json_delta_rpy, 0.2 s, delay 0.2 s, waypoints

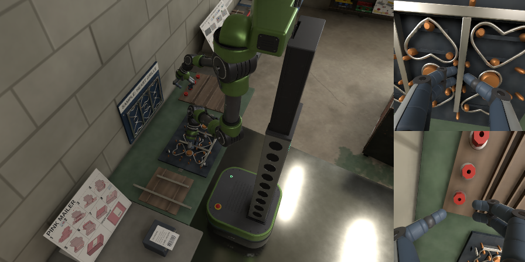R 571 -291 874, -6 -2 -100, -92 -39 6, 42, tips 0 -30 129, 12 29 131, -12 29 131. L 332 91 828, 0 -8 -100, 0 100 -8, 11, tips 0 16 143, 12 -12 146, -12 -12 146. Base. Camera -174 1029 2211, 29 -58 -76, -91 -42 -4

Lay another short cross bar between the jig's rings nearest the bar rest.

{"right": {"position": {"x": 0.1, "y": 0.3, "z": 0.2}, "thumb": {"thumb_x": 0.0, "thumb_y": -0.1, "thumb_z": 0.0}, "index": {"index_x": 0.0, "index_y": 0.1, "index_z": -0.1}, "middle": {"middle_x": 0.0, "middle_y": 0.1, "middle_z": -0.1}}, "left": {"position": {"x": -0.7, "y": 0.7, "z": 10.1}, "rotation": {"roll": 0.3, "pitch": 0.0, "yaw": 0.0}, "grip": 0.14, "thumb": {"thumb_x": 0.0, "thumb_y": 6.0, "thumb_z": 1.2}, "index": {"index_x": 0.0, "index_y": -2.1, "index_z": -0.3}, "middle": {"middle_x": 0.0, "middle_y": -2.1, "middle_z": -0.3}}, "base": {"forward": 0.0, "left": 0.1, "turn_left": 0.0}}
